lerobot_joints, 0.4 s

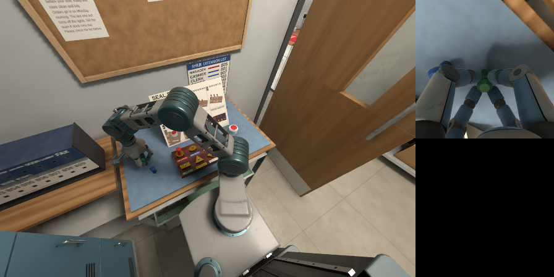R joints 27 -80 35 86 0 59 59, 475 278 55, 0 0 -100, 99 -10 0, 21, tips 0 -20 157, 20 0 157, 0 20 157, -20 0 158. Torso joints 529. Base. Head -26 52. Camera 7 130 694, 55 -27 -79, -44 -90 0
{"j1.pos": 27.1, "j2.pos": -80.0, "j3.pos": 35.2, "j4.pos": 86.2, "j5.pos": 0.1, "j6.pos": 58.7, "j7.pos": 58.8, "grip.pos": 13, "thumb_x.pos": 0.0, "thumb_y.pos": -20.1, "thumb_z.pos": 157.5, "index_x.pos": 19.8, "index_y.pos": 0.0, "index_z.pos": 157.5, "middle_x.pos": 0.0, "middle_y.pos": 19.8, "middle_z.pos": 157.4, "ring_x.pos": -20.1, "ring_y.pos": 0.0, "ring_z.pos": 157.7, "t1.pos": 529.1, "forward.pos": 0.0, "left.pos": 0.0, "turn_left.pos": 0.0, "pan.pos": -26.0, "tilt.pos": 52.2}

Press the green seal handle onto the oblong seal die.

{"j1.pos": 27.2, "j2.pos": -80.1, "j3.pos": 34.2, "j4.pos": 86.3, "j5.pos": 0.1, "j6.pos": 59.5, "j7.pos": 58.8, "grip.pos": 4, "thumb_x.pos": 0.0, "thumb_y.pos": -10.2, "thumb_z.pos": 152.7, "index_x.pos": 6.0, "index_y.pos": 0.0, "index_z.pos": 150.4, "middle_x.pos": 0.0, "middle_y.pos": 6.0, "middle_z.pos": 150.3, "ring_x.pos": -4.7, "ring_y.pos": 0.0, "ring_z.pos": 150.0, "t1.pos": 529.2, "forward.pos": 0.0, "left.pos": 0.0, "turn_left.pos": 0.0, "pan.pos": -25.9, "tilt.pos": 52.2}
